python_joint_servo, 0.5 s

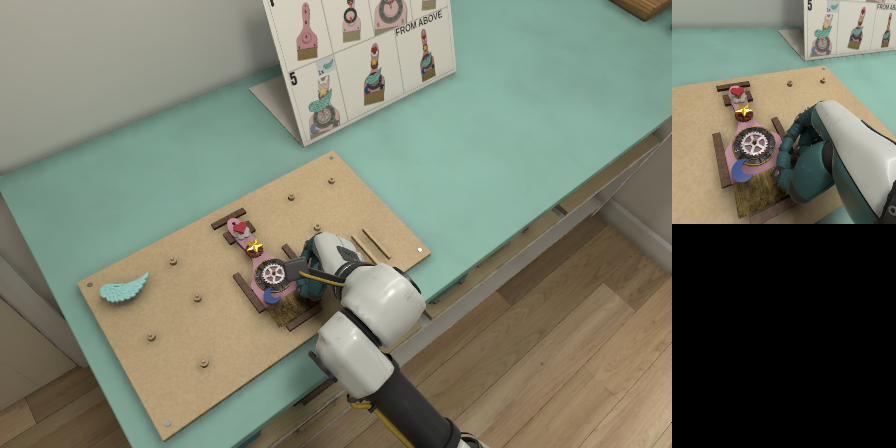R joints 19 14 108 -4 -80 64, 552 -332 19, 36 26 -89, 59 -81 1, 0, tips 18 39 106, 20 52 108, 7 43 74, -10 40 66, -21 39 59. Torso joints 272. Base. Camera 343 -71 670, 29 -48 -83, -76 -64 10
arm.servo_j([0.324, 0.241, 1.885, -0.074, -1.395, 1.115])
arm.gripper.move(0.000)
arm.move_thumb(0.018, 0.039, 0.106)
arm.move_index(0.020, 0.052, 0.108)
arm.move_middle(0.007, 0.043, 0.074)
arm.move_ring(-0.010, 0.040, 0.066)
arm.move_little(-0.021, 0.039, 0.059)
torso.move(0.272)
base.move(0.000, 0.000, 0.000)

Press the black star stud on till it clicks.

arm.servo_j([0.308, 0.240, 1.859, -0.077, -1.356, 1.122])
arm.move_thumb(0.018, 0.044, 0.104)
arm.move_index(0.020, 0.047, 0.105)
arm.move_middle(0.007, 0.043, 0.071)
arm.move_ring(-0.010, 0.040, 0.063)
arm.move_little(-0.020, 0.039, 0.056)
